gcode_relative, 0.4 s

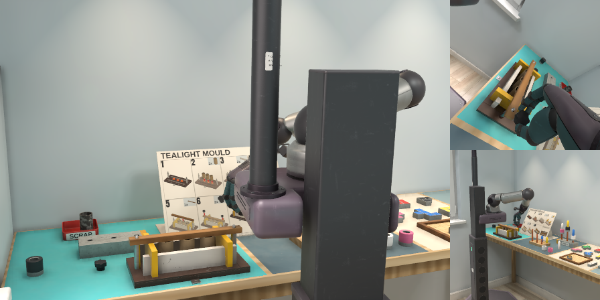R 347 117 158, 0 0 -100, -19 98 0, 23, tips 15 26 124, 24 64 126, 6 65 125, -10 42 56, -22 42 51. Base. Camera -937 355 565, 97 -14 -19, -14 -99 1

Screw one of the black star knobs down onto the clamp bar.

G91 G1 X-7.5 Y11.4 Z-11.6 A0.0 B0.4 C4.0 S8.5
M100 (thumb) -1.1 -7.2 3.5
M100 (index) 0.5 3.7 1.2
M100 (middle) 0.5 2.9 2.2
